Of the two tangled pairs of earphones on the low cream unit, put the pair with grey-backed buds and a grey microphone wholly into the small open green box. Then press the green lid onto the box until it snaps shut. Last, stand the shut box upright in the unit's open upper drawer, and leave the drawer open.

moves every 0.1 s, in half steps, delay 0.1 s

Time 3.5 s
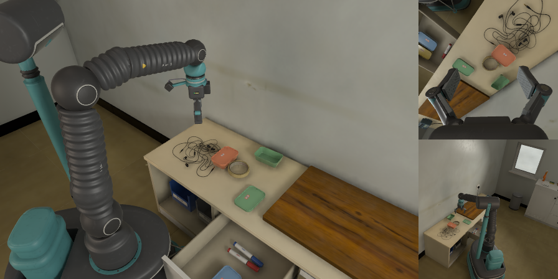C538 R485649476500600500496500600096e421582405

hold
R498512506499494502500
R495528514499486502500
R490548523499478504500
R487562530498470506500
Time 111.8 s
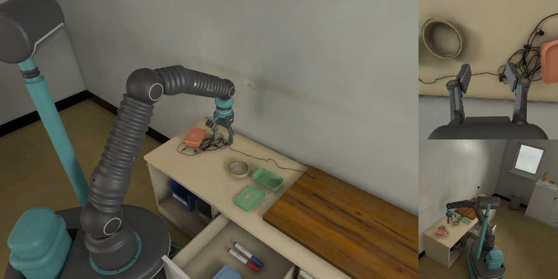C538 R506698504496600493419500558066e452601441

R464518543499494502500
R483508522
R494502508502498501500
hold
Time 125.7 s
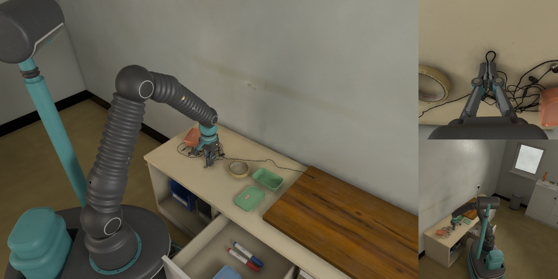C538 R493719490500600500418500557001e447596435

hold
R501482498
R501462498
R500450500
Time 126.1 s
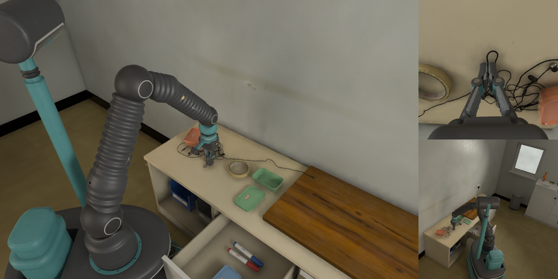C538 R493716490500600500418500557001e446595435

R500456500
R500472500
hold
hold
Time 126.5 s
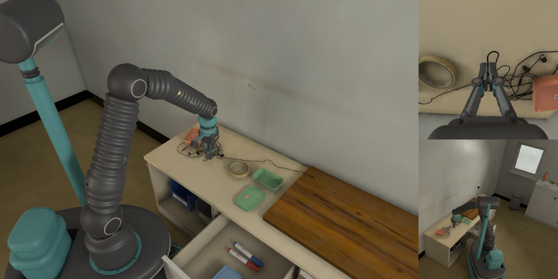C538 R493709490500600500418500557001e443593431

hold
hold
R502526507
R501540511
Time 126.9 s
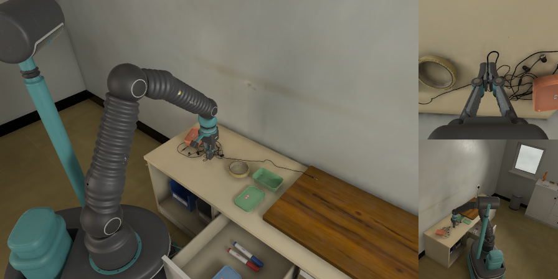C538 R493709490500600500418500557001e443593431

R500492497
R496432482
R499456489
R500512503
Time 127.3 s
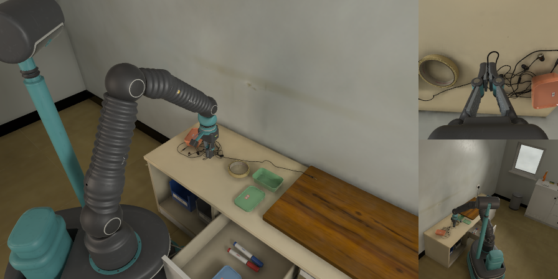C538 R493705489500600501418500557001e442592430

R498490496
R495436484
R497458490
R500512503
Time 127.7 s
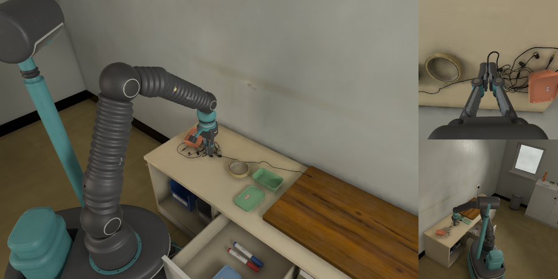C538 R492699488500600501418500557001e440590427

R500488497
R496434482
R499458489
R500514503
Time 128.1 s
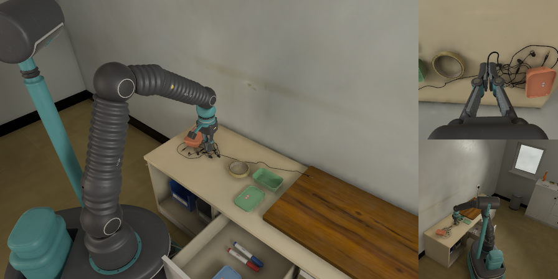C538 R492694486500600501418500557001e437588424

R500490497
R495430481
R496432482
hold
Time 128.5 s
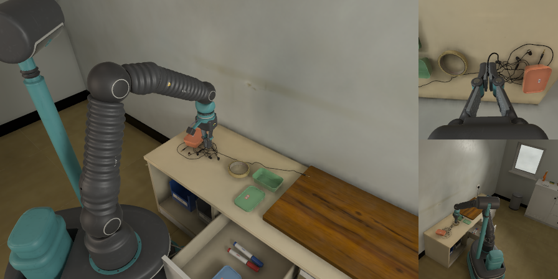C538 R492687484500600500418500557001e435587420

R500500500
hold
hold
hold
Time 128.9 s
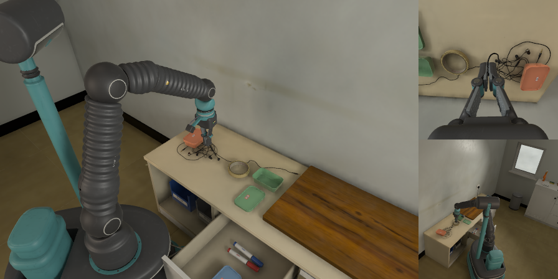C538 R492686484500600500418500557001e434586419

hold
hold
hold
hold
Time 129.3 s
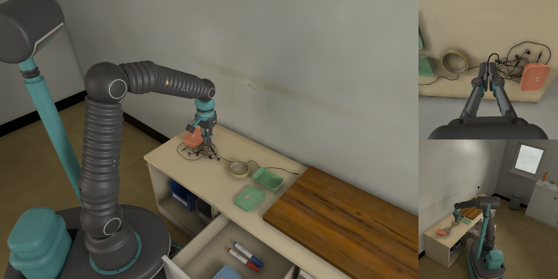C538 R492686484500600500418500557001e434586419

hold
hold
hold
hold
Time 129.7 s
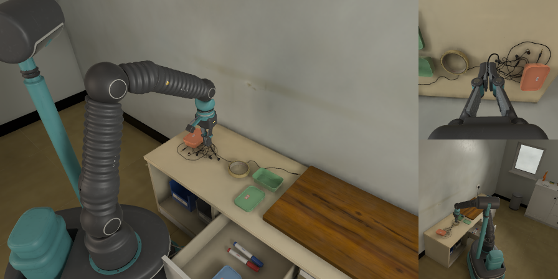C538 R492686484500600500418500557001e434586419

hold
hold
hold
hold
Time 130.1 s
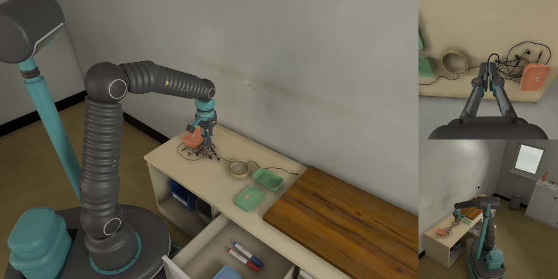C538 R492686484500600500418500557001e434586419

hold
hold
hold
hold
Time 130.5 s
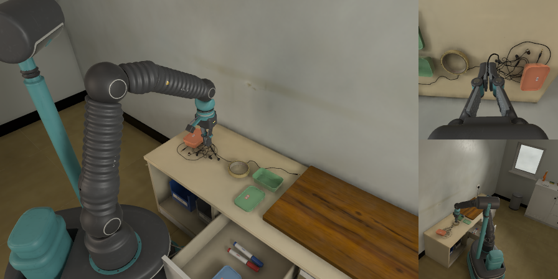C538 R492686484500600500418500557001e434586419

hold
hold
hold
hold
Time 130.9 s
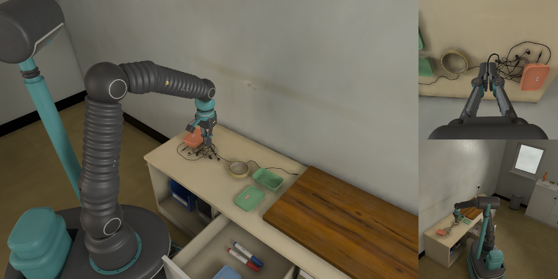C538 R492686484500600500418500557001e434586419

hold
R519514485
R528520476
R490494507
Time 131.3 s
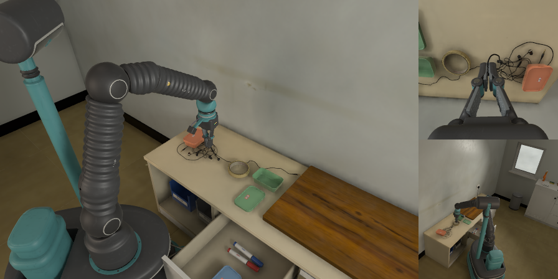C538 R494688482500600500418500557001e434586419

R447460543
R466474527
R505504496
R487492510
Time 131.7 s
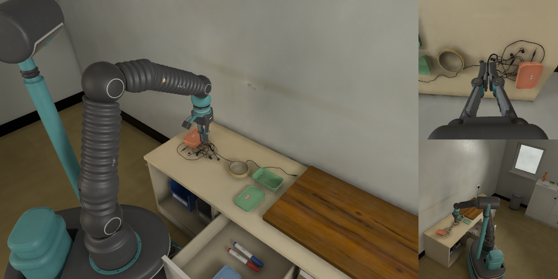C538 R489685486500600500417500556001e432586419

R448462541
R468476526
R506504495
R487492510
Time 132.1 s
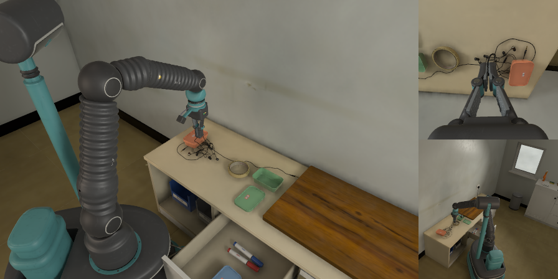C538 R484681490500600500417500556001e430585419

R447462543
R466476527
R506504495
R487492510
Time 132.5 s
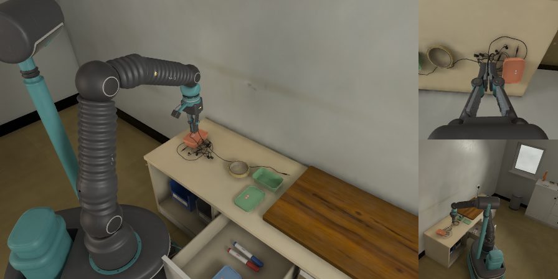C538 R480678494500600500418500557001e428585419

R446460544
R450462542
R479486517
hold
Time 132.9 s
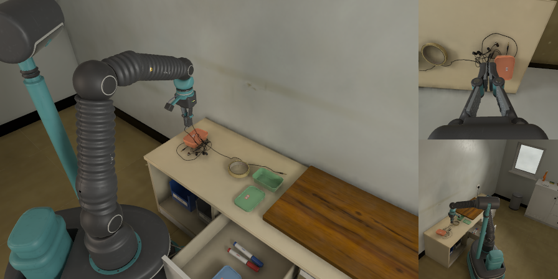C538 R473672500500600500417500556001e427585420

R500500500
hold
hold
hold
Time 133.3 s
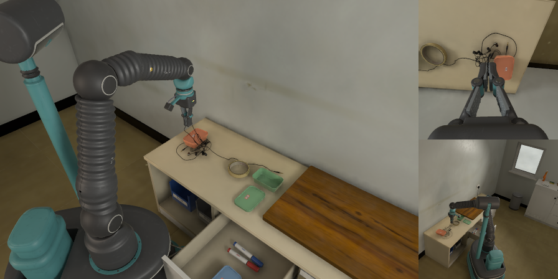C538 R472673500500600500418500557001e427585420

hold
hold
hold
hold
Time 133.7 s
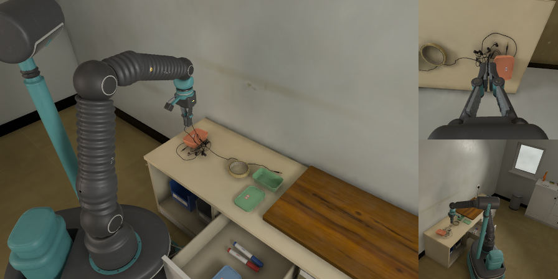C538 R472673500500600500418500557001e427585420

hold
hold
hold
hold
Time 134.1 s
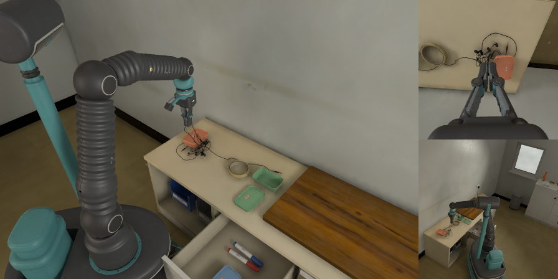C538 R472673500500600500418500557001e427585420

hold
hold
hold
hold
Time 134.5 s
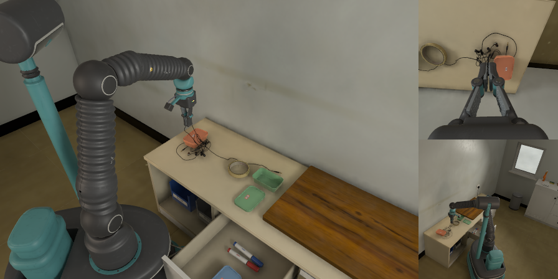C538 R472673500500600500418500557001e427585420

hold
hold
hold
hold
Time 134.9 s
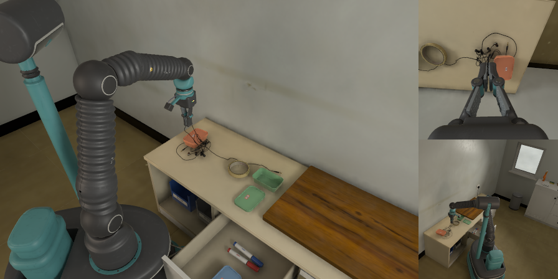C538 R472673500500600500418500557001e427585420

hold
R519500479500494500500
R539502459500486500500
R550504448500482500500
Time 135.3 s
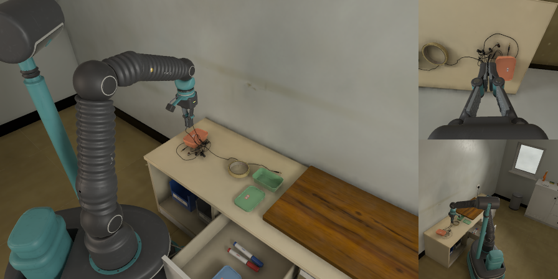C538 R475673497500600500416500554001e427585420

R553506445500480500500
R554512443500480500500
R551520443500480500500
R545530444498480499500
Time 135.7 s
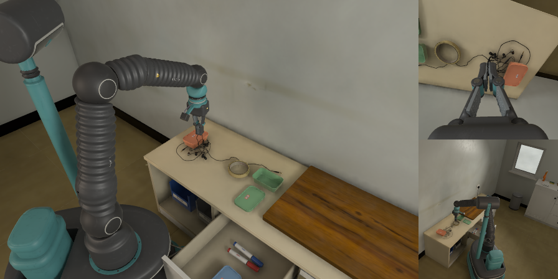C538 R486675486499600501409499541001e428584415

R540538445498482499500
R533548447498482499500
R529554449500482500500
R521558453501486498500
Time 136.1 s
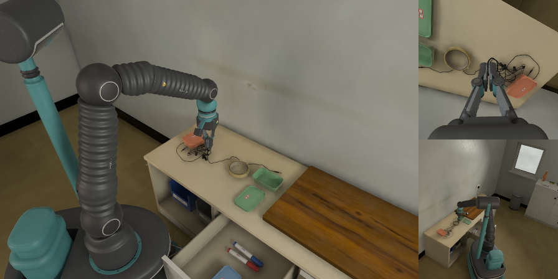C538 R494684474499600500404499528001e431584413

R512560459500490497500
R500562464498494499500
R490562470
R484562475
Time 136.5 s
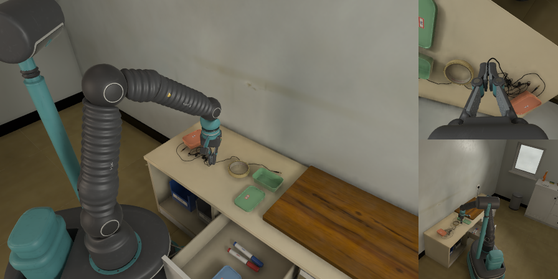C538 R496697466500600500402500522001e434585414

R479560481
R475554491
R471546498500504500500
R470542502
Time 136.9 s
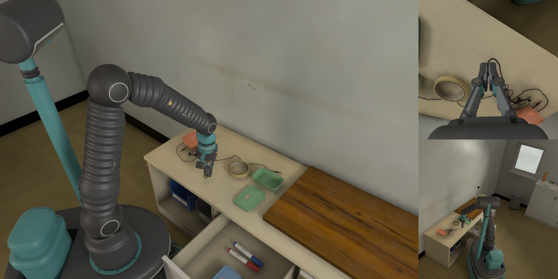C538 R491709463500600500403500522001e437586416

R472536504500504500500
R482522504
R493506502
hold
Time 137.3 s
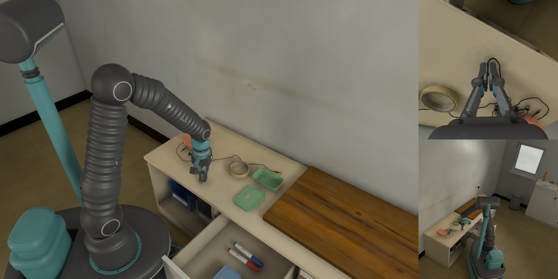C538 R486715464500600500403500525001e438587418

hold
R502510501
R502518504500500500539
R500514503
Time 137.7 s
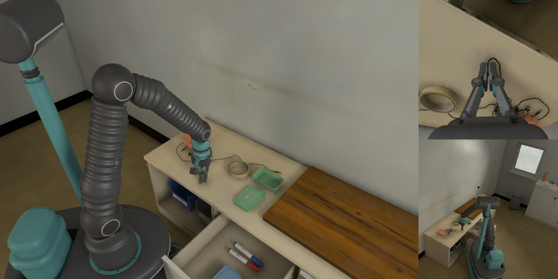C538 R487716464500600500403500525001e438587419

hold
hold
hold
hold
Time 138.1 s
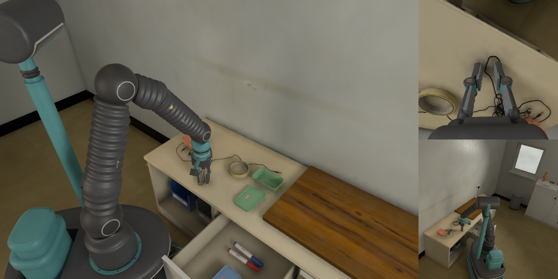C538 R487718464500600500403500525030e439588420

hold
hold
R500496500
R500478503
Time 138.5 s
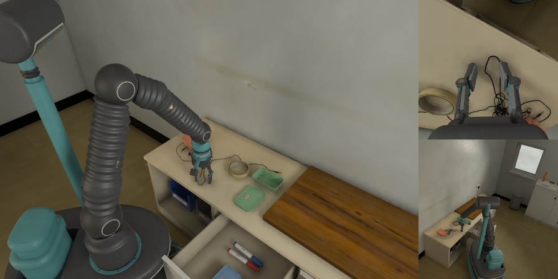C538 R487717464500600500403500525040e439588420

R501460511500502500540
R499458537497508500540
R497468563494514501540
R495480582492516504540
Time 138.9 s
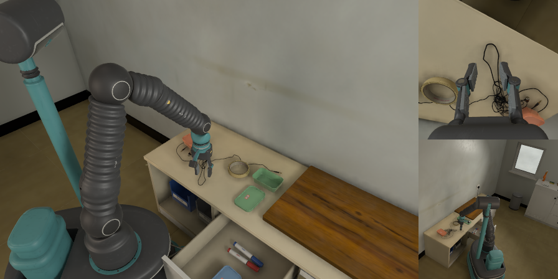C538 R486710469500600499404500529041e437587419

R495484589492518504540
R493488588492518504500
R493490581493518502500
R496494565496514502500
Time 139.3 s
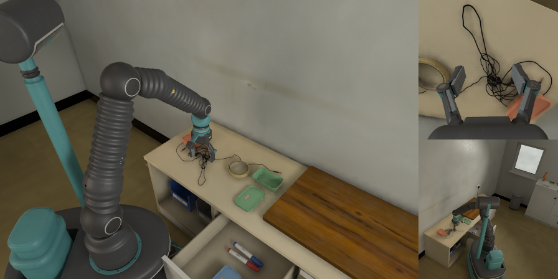C538 R485707487497600492409500541080e439591429

R496494545498510503500
R497496523
hold
hold
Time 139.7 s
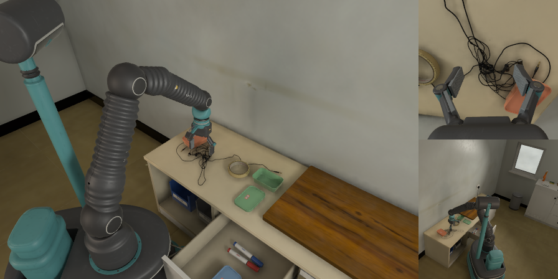C538 R484706496495599490411500546085e441594436

hold
R493496525502508497511
R486494555504518495500
R479490580505526496500
R475490592506530495500
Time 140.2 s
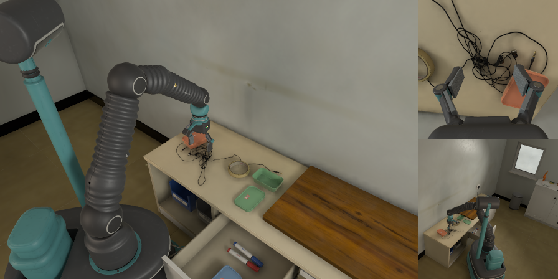C538 R483705503496600493416501554085e441595438

R472488599508532493500
R473492598509532495500
R479504577508526496500
R484520553505518496500
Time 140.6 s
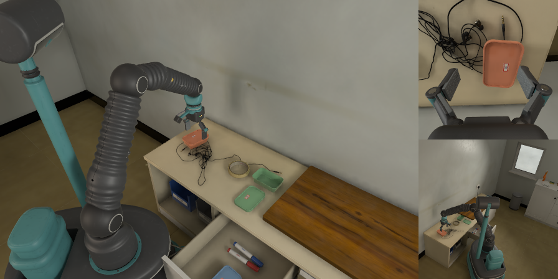C538 R477703523499600498430501571096e439599447

R491536528503510500500
R497546513
R500548503
R500544500
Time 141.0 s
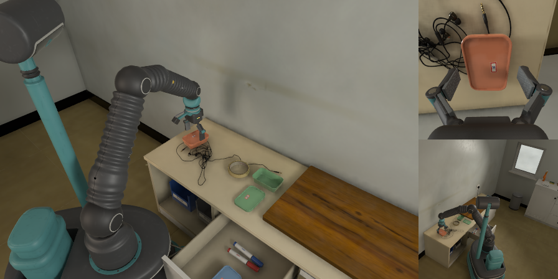C538 R475711529500600499435500576096e440604453

R501526498
hold
hold
R498500499500500500476
hold
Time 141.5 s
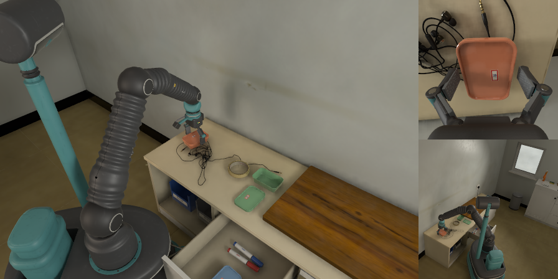C538 R476716529500600500435500576096e441606455

hold
R500498500
hold
hold
hold
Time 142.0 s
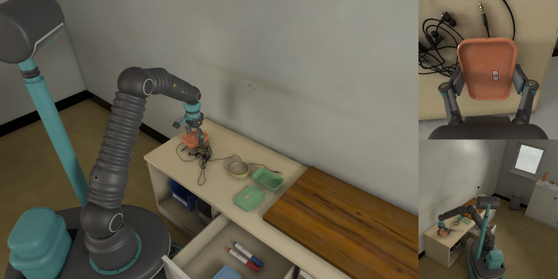C538 R475716529500600500435500576076e441606455

hold
hold
hold
R504476498
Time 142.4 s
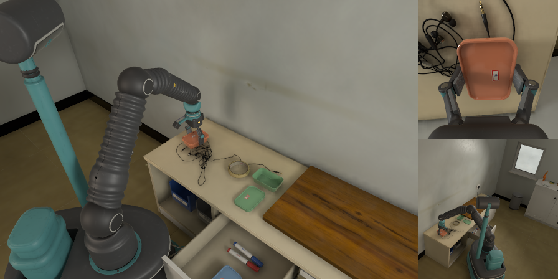C538 R475716529500600500435500576076e441606455

R509454495500498500500
R524456485501486498500
R539478475500474500500
R550492468500466500500
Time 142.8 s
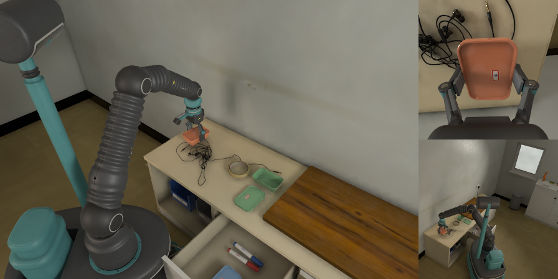C538 R478709527500600500431500573076e440603452

R556496467500466500500
R557500465500466500500
R553502467500468500500
R541508473498474499500
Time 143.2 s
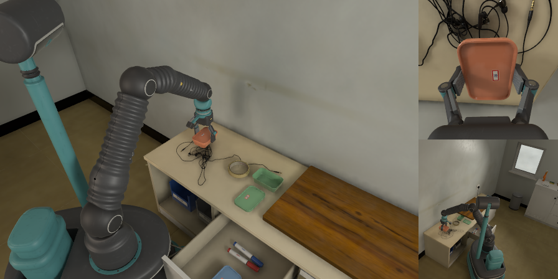C538 R489708520499600500416499554076e445603449

R526516482500482497500
R513528493
R504532498500498500520
R501524498
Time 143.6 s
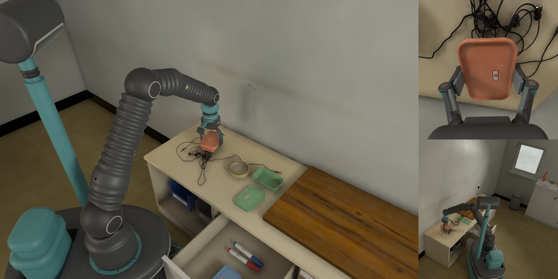C538 R495712517500600500409500542076e448604448

hold
R498498499
hold
hold
